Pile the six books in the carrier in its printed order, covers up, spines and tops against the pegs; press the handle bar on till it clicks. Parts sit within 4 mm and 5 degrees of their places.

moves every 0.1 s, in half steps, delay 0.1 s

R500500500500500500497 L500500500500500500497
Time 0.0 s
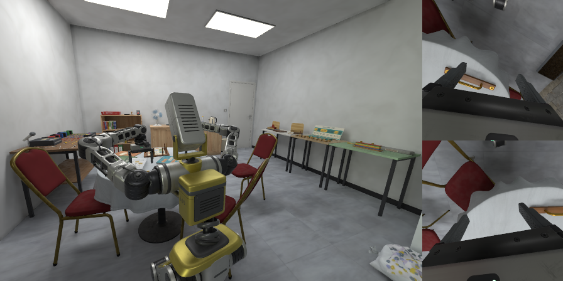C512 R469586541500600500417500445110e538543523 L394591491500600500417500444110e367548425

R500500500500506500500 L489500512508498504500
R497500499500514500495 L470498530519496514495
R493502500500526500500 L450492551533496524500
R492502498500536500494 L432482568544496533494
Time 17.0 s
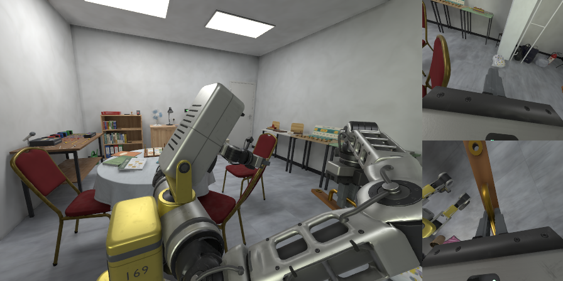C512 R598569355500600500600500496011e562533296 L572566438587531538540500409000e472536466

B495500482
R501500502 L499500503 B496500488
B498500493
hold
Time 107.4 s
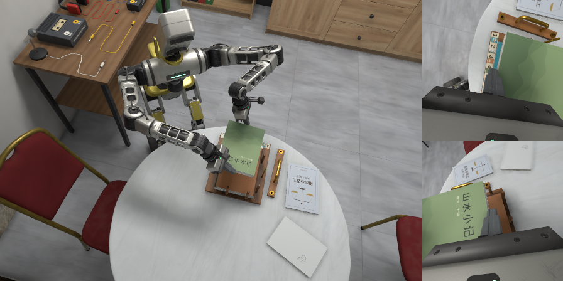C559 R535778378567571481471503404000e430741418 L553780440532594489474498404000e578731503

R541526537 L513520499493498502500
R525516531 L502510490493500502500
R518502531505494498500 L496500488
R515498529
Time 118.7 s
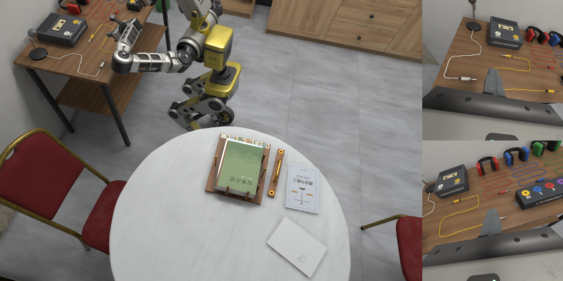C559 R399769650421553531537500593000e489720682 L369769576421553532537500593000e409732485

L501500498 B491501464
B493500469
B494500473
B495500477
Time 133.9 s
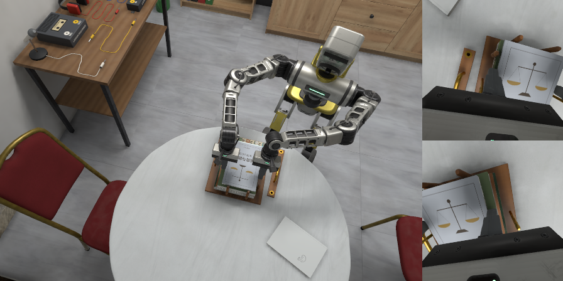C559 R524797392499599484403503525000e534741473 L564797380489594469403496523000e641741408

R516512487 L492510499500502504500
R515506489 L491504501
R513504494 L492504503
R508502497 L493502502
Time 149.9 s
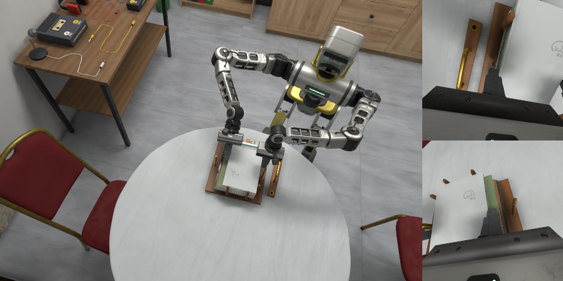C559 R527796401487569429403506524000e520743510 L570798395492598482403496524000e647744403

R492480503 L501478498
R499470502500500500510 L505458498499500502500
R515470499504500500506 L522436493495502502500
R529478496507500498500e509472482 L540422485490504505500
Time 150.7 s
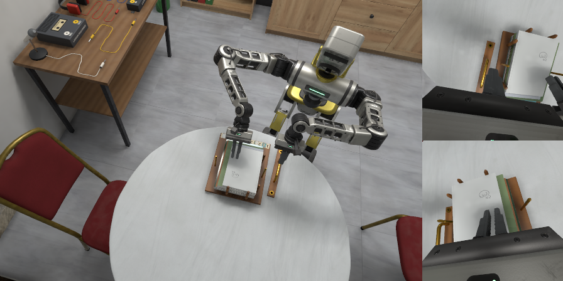C559 R538788400488576436403505525014e522736505 L586776389485593468404495529000e663732398

R574498490519502496500 L603468460474508507500
R574502490519502496506 L603474460473508509500
R576504491520502497500e536472439 L605480461473508509500e627504499
R578506491520502497506e541472438 L606484459474508507500e629512509
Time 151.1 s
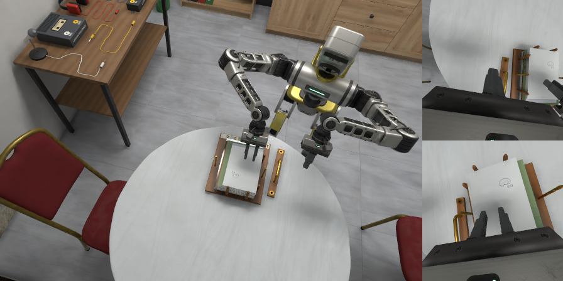C559 R554788398489585448404504527026e528730492 L609769380476583450407495536000e689730394

R576506491519502496500 L606486459474508507500
R576508491519502496506 L605490461473510509500
R576512491519502496500 L607494462473508509500
R576516491519502496505 L605498461473508509500
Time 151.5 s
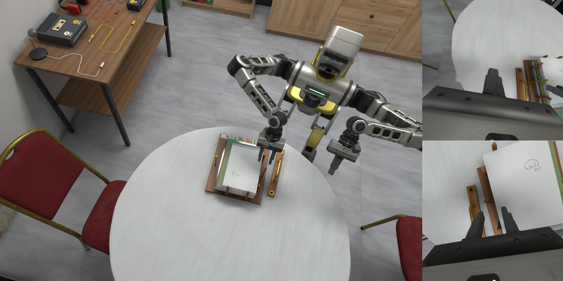C559 R571790396490592461404502529038e537726479 L633766372467570436410497544000e718736398

R570520490519502496500 L595504464476508508500
R562524494516500498500 L585508468478506507500
R543526495510500497500 L560514478485504505500
R525524497505500498500 L535516488492502503500
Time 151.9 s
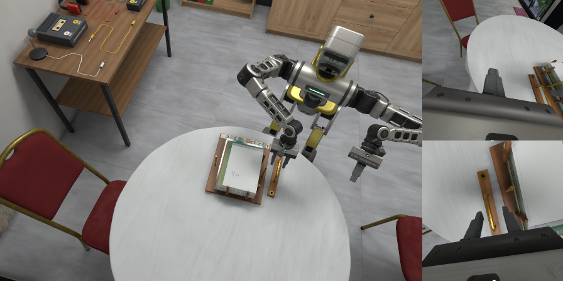C559 R586794395492596473405500530043e547727467 L653767365459555427413500549000e743751412

R510516497503500499500 L515510495
L505504498
L500500500500500500500
hold
hold
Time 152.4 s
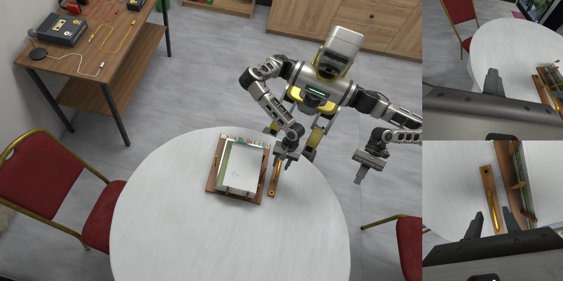C559 R588797394492597475405500531043e549729464 L656769364458553426413500549000e748755417

R500520500
R500542500500500500497
R500556500e502518488
R500556500
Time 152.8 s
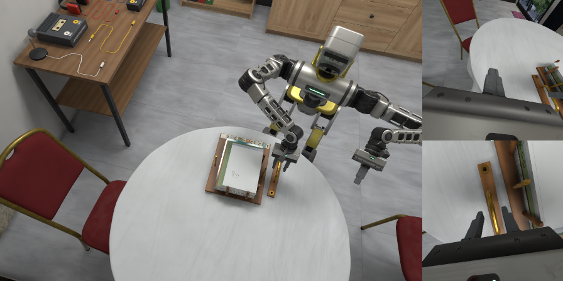C559 R588803394492597475405500531040e549731463 L656769364458553426413500549000e748755417

R500550500
R498540499
R500524500
hold
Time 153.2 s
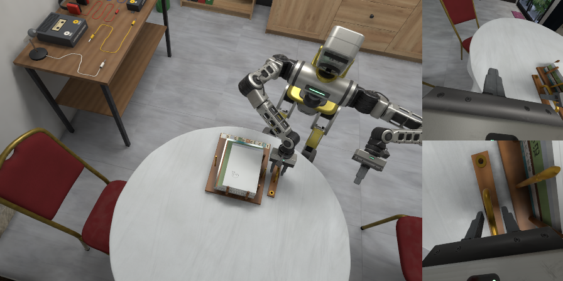C559 R588813394492597475405500531040e549735460 L656769364458553426413500549000e748755417

hold
R500500500500500500460
hold
hold
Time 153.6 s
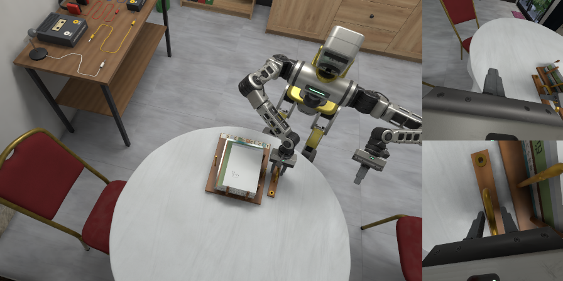C559 R588814394492597475405500531020e549735460 L656769364458553426413500549000e748755417

hold
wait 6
R500482500
R500462500
R500436500
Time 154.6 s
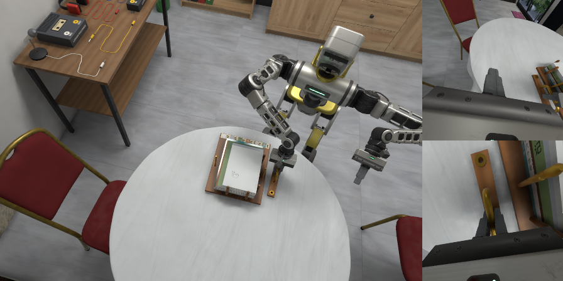C559 R588812394492597475405500531011e549735460 L656769364458553426413500549000e748755417

R497420501500498500500
R487410499500488500500
R477412500500474500500
R464428499500460500500
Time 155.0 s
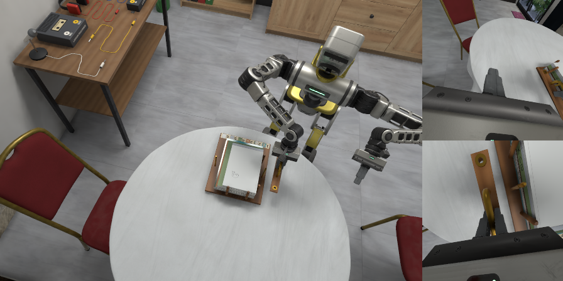C559 R587796394493597475404500527011e548728465 L656769364458553426413500549000e748755417

R456448498500452500500
R453466499500448500500
R452474501499448502500
R452478501499448502500
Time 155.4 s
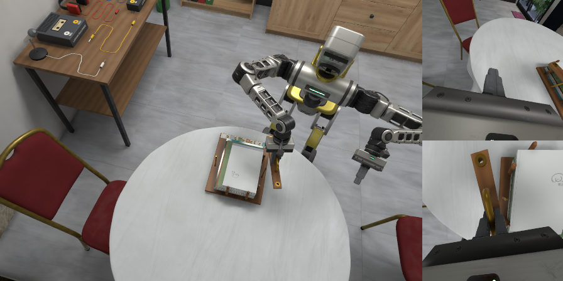C559 R578784394502597474400501493011e541729471 L656769364458553426413500549000e748755417

R453480499500448500500
R452484501500448500500
R452488501500446500500e489512506
R452490501499446502500
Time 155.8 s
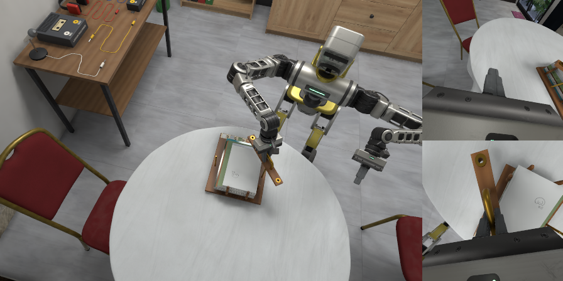C559 R567779394512596477411500455011e536733475 L656769364458553426413500549000e748755417

R452490501499448502500
R454492504500448500500
R452492503500448500500
R452494503499448502500
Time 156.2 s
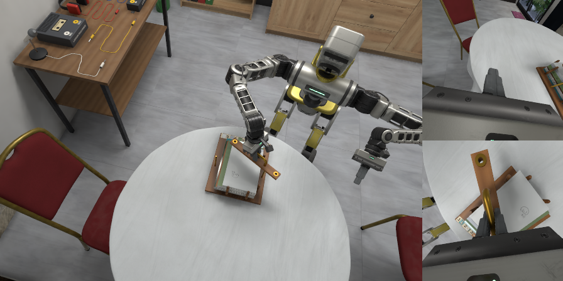C559 R557777395520596483436500423011e535736474 L656769364458553426413500549000e748754417

R454496502499448502500
R461498502499456502500
R471498502500468500500
R484498502500482500500
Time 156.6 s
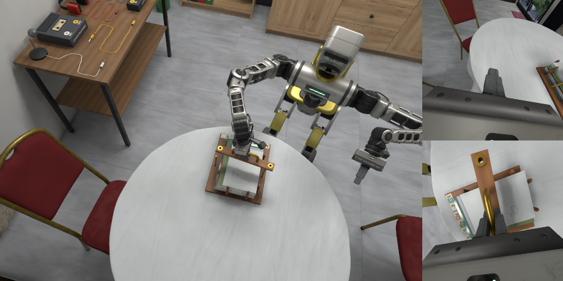C559 R547777395525596491468500405011e537739471 L656769364458553426413500549000e748754417

hold
hold
hold
hold
R500506500
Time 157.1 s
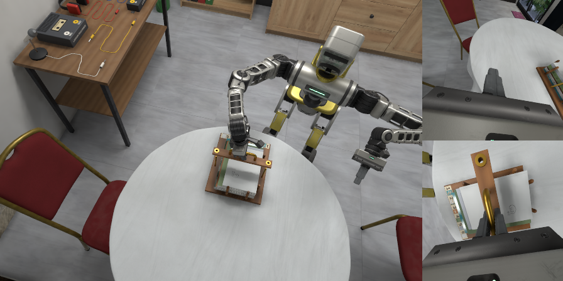C559 R545777395525596493476500403011e538739469 L656769364458553426413500549000e748754417

R500516500502500501500
R500520500
R501520498
R500518500
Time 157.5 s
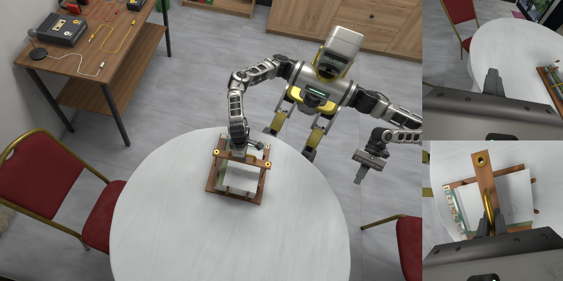C559 R545780395525597494476500403011e538740469 L656769364458553426413500549000e748754417

R500520500502500501500
R500520500
R501520498
R500518500
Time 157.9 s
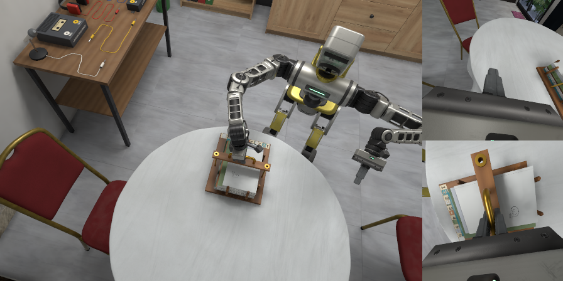C559 R545785395525597495476501403011e537742469 L656769364458553426413500549000e748754417

R500516500
R500510500
hold
hold
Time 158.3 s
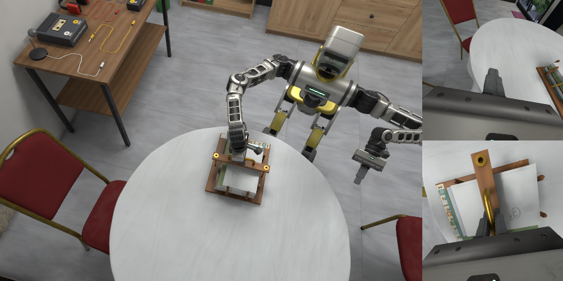C559 R545788395525597495476501403011e536744469 L656769364458553426413500549000e748754417

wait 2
R500510500
R500520500
R500524500
R500522500
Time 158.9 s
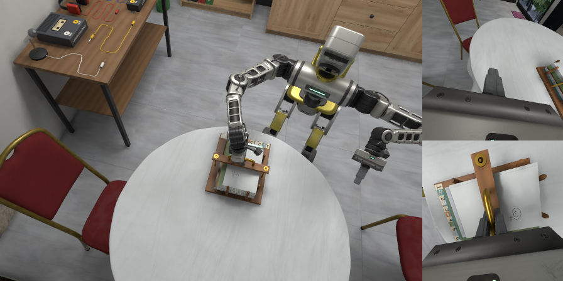C559 R545790395525597495476501403011e536745469 L656769364458553426413500549000e748754417

R500518500
R500516500
R500522500
R500526500
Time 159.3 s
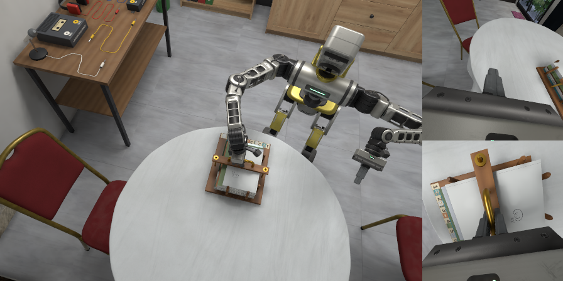C559 R545792395525597494476500403011e535746470 L656769364458553426413500549000e748754417

hold
hold
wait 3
R500514500
R500504500
